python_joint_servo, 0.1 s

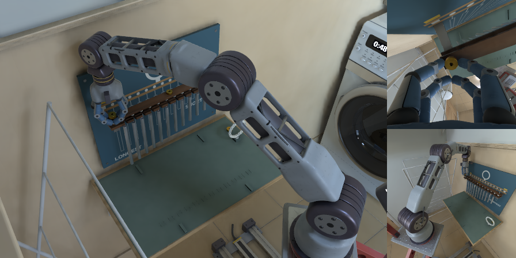R joints 17 43 58 0 79 138, 925 -203 355, 1 0 -100, -91 -42 -1, 24, tips 19 -20 147, 18 20 147, -18 7 143, -18 -8 143. Torso joints 459. Base. Camera 505 582 1165, 14 -69 -71, -98 -19 -1
arm.servo_j([0.296, 0.752, 1.006, 0.002, 1.378, 2.409])
arm.gripper.move(0.024)
arm.move_thumb(0.019, -0.020, 0.147)
arm.move_index(0.018, 0.020, 0.147)
arm.move_middle(-0.018, 0.007, 0.143)
arm.move_ring(-0.018, -0.008, 0.143)
torso.move(0.459)
base.move(0.000, 0.000, 0.000)

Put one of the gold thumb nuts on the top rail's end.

arm.servo_j([0.306, 0.732, 1.042, -0.002, 1.357, 1.903])
arm.gripper.move(0.029)
arm.move_thumb(0.019, -0.023, 0.146)
arm.move_index(0.018, 0.023, 0.146)
arm.move_middle(-0.018, 0.010, 0.143)
arm.move_ring(-0.018, -0.011, 0.143)
